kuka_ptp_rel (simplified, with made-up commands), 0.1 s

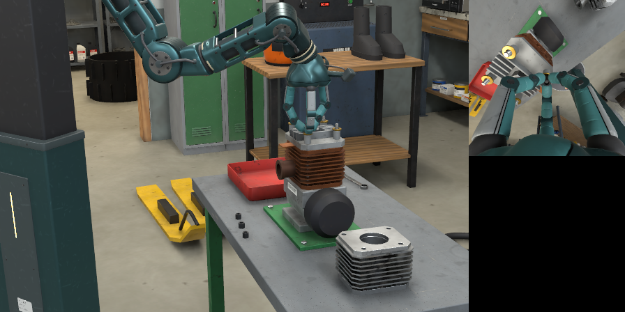R joints 69 26 90 28 -86 139, 296 -430 259, 0 0 -100, -92 38 0, 8, tips 0 -12 151, 10 6 152, -11 7 151. Torso joints 828. Base. Camera -1029 -1163 664, 78 55 -30, 57 -82 -3

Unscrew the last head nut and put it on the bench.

PTP_REL {A1 0.57, A2 2.36, A3 -4.22, A4 3.78, A5 -5.49, A6 -10.45}
GRIP(0.0)
SET_thumb({thumb_x 0.0, thumb_y -2.9, thumb_z 1.4})
SET_index({index_x 5.3, index_y 2.9, index_z 3.3})
SET_middle({middle_x -4.4, middle_y 2.4, middle_z 2.4})
